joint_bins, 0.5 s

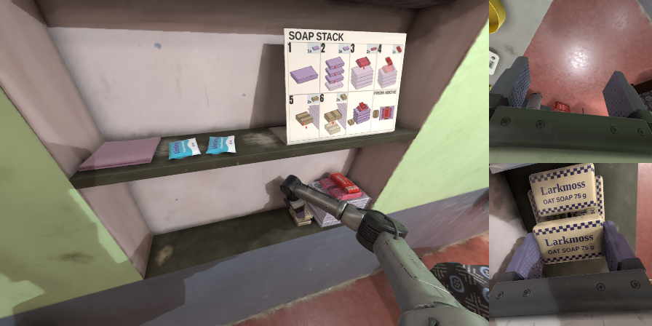R joints 37 64 -38 75 52 -97 121, 465 -633 75, -17 -30 -94, -87 50 0, 73. L joints -32 127 38 99 120 -85 29, 486 388 409, 0 0 -100, 0 -100 0, 94. Torso joints 464. Head -42 33. Camera 226 -60 714, 62 -57 -54, -67 -74 0

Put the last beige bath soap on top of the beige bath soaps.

124 123 127 120 124 137 127 164 128 128 128 128 128 128 128 255 128 128 128
